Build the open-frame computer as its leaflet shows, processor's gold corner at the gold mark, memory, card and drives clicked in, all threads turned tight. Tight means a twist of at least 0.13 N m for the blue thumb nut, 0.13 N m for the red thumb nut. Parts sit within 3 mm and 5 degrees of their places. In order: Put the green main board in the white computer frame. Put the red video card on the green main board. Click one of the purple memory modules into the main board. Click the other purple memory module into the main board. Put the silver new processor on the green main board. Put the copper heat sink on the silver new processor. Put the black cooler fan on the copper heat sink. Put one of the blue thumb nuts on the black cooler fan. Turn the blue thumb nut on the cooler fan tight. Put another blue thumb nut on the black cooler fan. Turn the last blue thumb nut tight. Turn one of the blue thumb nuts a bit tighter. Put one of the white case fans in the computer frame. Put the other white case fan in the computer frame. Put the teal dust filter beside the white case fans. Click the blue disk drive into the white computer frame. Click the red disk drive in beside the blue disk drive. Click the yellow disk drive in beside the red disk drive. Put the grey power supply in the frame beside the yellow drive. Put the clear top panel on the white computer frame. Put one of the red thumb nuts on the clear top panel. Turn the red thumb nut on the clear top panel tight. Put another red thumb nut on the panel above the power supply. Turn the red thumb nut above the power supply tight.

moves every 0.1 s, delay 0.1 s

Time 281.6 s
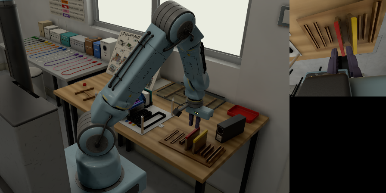C527 R551657491500600501576500435018e522542449

hold
R500501500
hold
hold
R500505499
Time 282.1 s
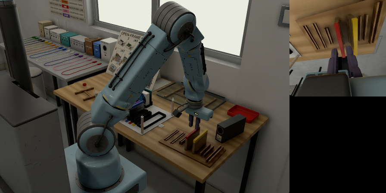C527 R551657491500600501576500435018e522542449

R500512499499499500500
R500515500
R500515500
R500512499
R501508499
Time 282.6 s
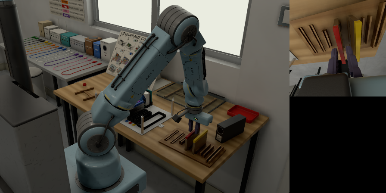C527 R551664491500600500576500435018e526545453

R502505499
hold
R500500500
R500499500500500500482
hold
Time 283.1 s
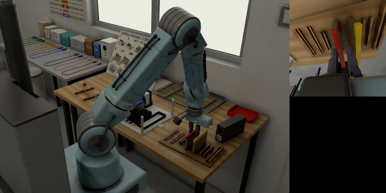C527 R551665491500600500576500435017e526546453

R500500500
hold
hold
hold
hold
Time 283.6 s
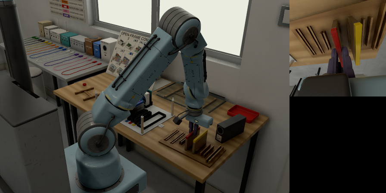C527 R552665491500600500576500435009e526546453

hold
R500492500
R500483500
R499475501
R496473504
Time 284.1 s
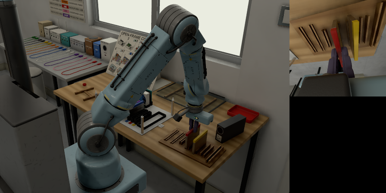C527 R551659491500600500576500435008e523543450

R484477515500501500500
R471485528e485492511
R463494537
R460500539500501500500
R458503541
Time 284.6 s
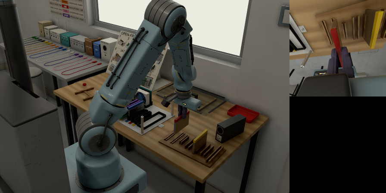C527 R536652506500600500575500434008e514539458

R458503540500501501500
R458503541500502501500
R460502540
R459502541501501500500
R459502539
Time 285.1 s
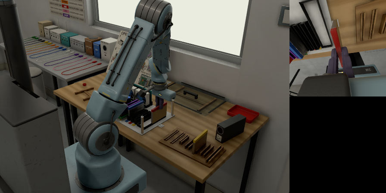C527 R513654528500600500574500432008e506541474

R459503539500501501500
R462503537e488511528
R472505528500501500500e492511522
R482507518
R491507509
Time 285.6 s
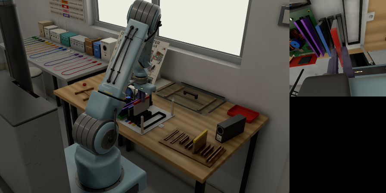C527 R496657545499600500573501431008e500547488

R497505504
hold
R500501500
hold
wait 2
R500502500
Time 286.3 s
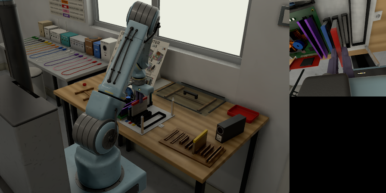C527 R495658546499600500573501431008e500548489

R500504500501500500500
R500506500
R500505499
R500505500
R500505500
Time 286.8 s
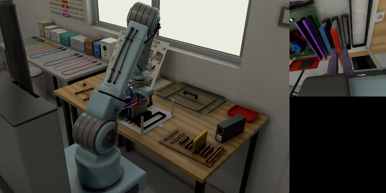C527 R495661546499600501573501431008e500549491

R500506500
R500506500
R500505500
R500505500
R500505500
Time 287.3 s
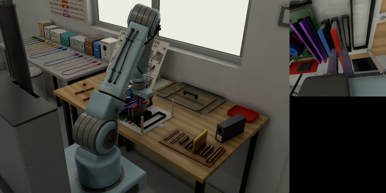C527 R495664546499600501573501431008e500551493

R500505500
R500505500
R500506500
R500506500
R500507500
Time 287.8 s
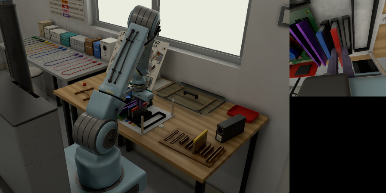C527 R495666546499600501573501431008e500552494

R500510500
R500512500
R500514500
R500517500
R500518500
R500501501500500500500
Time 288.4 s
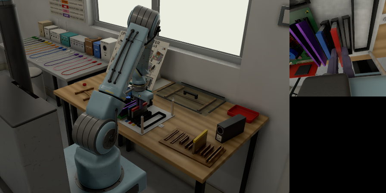C527 R495666546499600501573501431008e500552494

hold
R500501500
hold
hold
hold
R500501500500500500510
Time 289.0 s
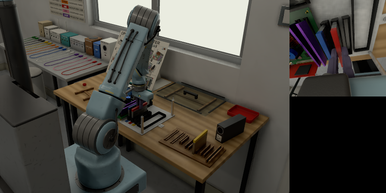C527 R495666546499600501573501431008e500552494

R500501500500500500506
hold
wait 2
R499500500
R499497500
R499489501
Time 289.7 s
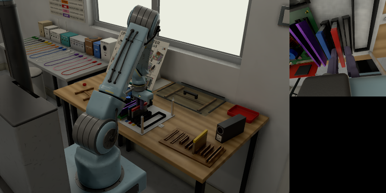C527 R494666546499600501573501431015e500551494

R504482497
R514479487
R525481476
R534489467500499500500
R539497462500499500503
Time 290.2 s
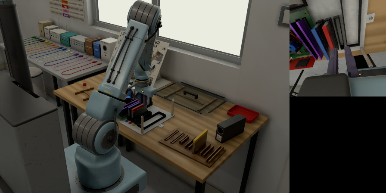C527 R502657539500600501573501431015e503544482

R542500460500499500500
R541499460500499500500e521494469
R541500460
R542500460500499500500
R541500460500498500500
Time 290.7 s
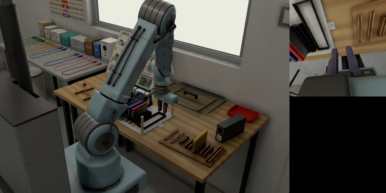C527 R525657517500600501574501433018e513541466

R540500461
R541500461
R541500461499499499500
R540500462
R535500467500499500500
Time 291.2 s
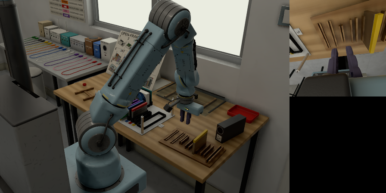C527 R547656495500600501576500435018e521541451

R525500475e511504479
R516501484e508504486
R508502493
R504503498
hold
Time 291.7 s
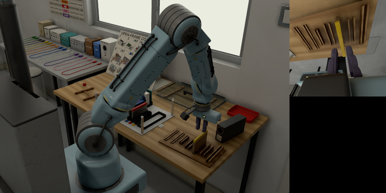C527 R558657485500600501576501435018e525543444

hold
hold
R500507500
R500514500
R500516500
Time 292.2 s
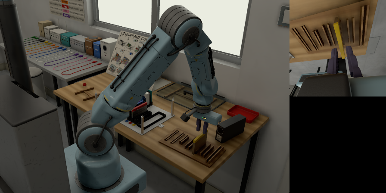C527 R558660485500600501576500435018e527545445

R500513500
R501511499
R502508498
hold
R500501500
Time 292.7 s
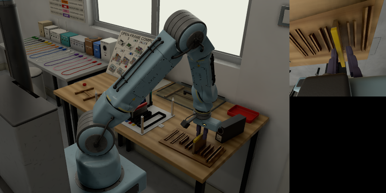C527 R558666485500600501576500435018e530547447

R500500500500500500482
R500500500
hold
hold
hold
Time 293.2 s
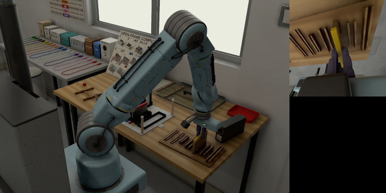C527 R558666485500600501576500435009e530547447

hold
hold
hold
R500492500
R500482500
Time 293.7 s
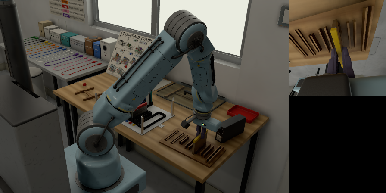C527 R558664485500600501576500435009e529547447

R498474501
R495471505
R483477517
R470486530500501500500
R461496538
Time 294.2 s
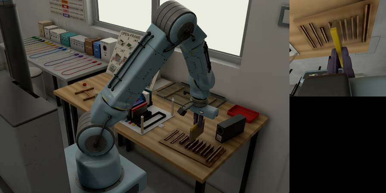C527 R551652492500600501576500435009e520540448

R458501540500501500500e487498527
R457502541e489500528
R457502540500501500500
R457502541500502501500
R458503541
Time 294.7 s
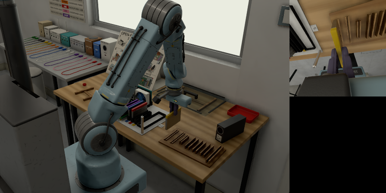C527 R528653514500600501574501433009e512540464

R457503541501501500500
R458502541501501500500
R458502540500501500500
R461503537500501500500
R470505529e491510522
